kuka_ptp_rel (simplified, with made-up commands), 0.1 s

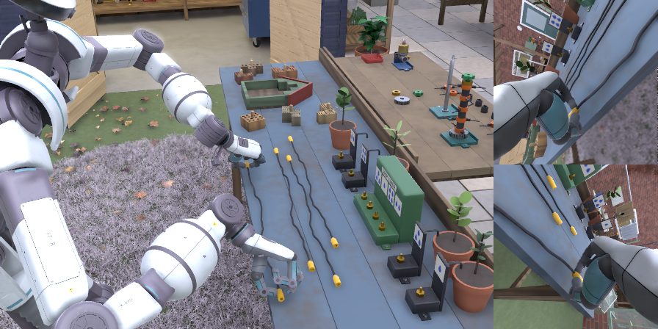R joints 45 48 -47 119 0 -90 40, 630 -308 29, 5 -51 -86, 100 0 6, 2, tips 24 41 133, 27 72 135, 9 54 80. L joints 90 62 -102 119 14 -81 68, 625 373 28, 3 52 -85, -100 -1 -5, 1, tips 24 -41 133, 27 -71 136, 9 -54 80. Torso joints 483. Base. Camera 468 -1301 954, 8 87 -48, 99 -11 -4

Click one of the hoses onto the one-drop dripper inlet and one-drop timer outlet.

R: PTP_REL {A1 -0.54, A2 0.52, A3 1.96, A4 1.37, A5 0.88, A6 -0.21, A7 2.40}
R: GRIP(0.0)
R: SET_middle({middle_x 0.0, middle_y 1.3, middle_z -1.2})
L: PTP_REL {A1 0.22, A2 0.69, A3 1.42, A4 1.54, A5 0.65, A6 -0.71, A7 2.63}
L: GRIP(0.0)
SET_torso({t1 1.2})
